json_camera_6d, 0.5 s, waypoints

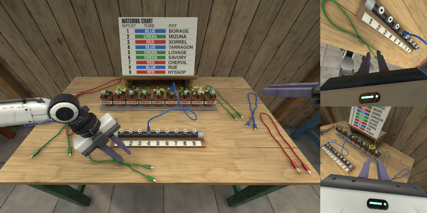R 380 -57 460, -45 -10 89, 84 -39 38, 24. L -135 179 495, 40 68 62, 71 -65 26, 25. Base. Head 0 45. Camera 574, 0 -70 -71
{"right": {"position": [0.380, -0.057, 0.460], "rotation": [-0.304, -0.916, -0.261, 0.842, -0.386, 0.378], "gripper": 0.024}, "left": {"position": [-0.135, 0.179, 0.495], "rotation": [-0.578, -0.339, 0.742, 0.712, -0.653, 0.256], "gripper": 0.025}, "base": [0.000, 0.000, 0.000], "head": [0.001, 0.792]}

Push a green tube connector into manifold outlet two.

{"right": {"position": [0.380, -0.057, 0.460], "rotation": [-0.304, -0.916, -0.261, 0.842, -0.386, 0.377], "gripper": 0.024}, "left": {"position": [-0.099, 0.198, 0.508], "rotation": [-0.805, 0.263, 0.532, 0.195, -0.730, 0.655], "gripper": 0.062}, "base": [0.000, 0.000, 0.000], "head": [0.001, 0.792]}
